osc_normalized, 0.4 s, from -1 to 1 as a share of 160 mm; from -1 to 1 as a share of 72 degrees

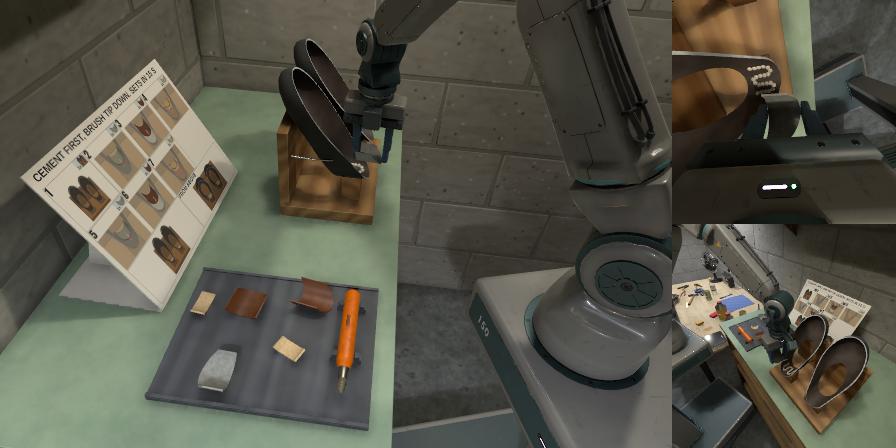R 263 -450 151, -1 1 -100, -92 40 1, 47. Camera 501 311 665, -17 -73 -66, -98 19 4

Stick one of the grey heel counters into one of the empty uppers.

[0.011, -0.163, -0.053, 0.000, 0.000, 0.061, 0.23]
